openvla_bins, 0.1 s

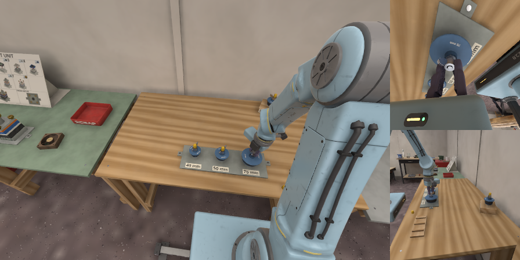R 253 96 672, -1 66 75, 49 66 -57, 19. Base. Camera 653, 0 -66 -76

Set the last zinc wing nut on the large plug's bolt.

128 128 129 128 128 128 0 128 128 128
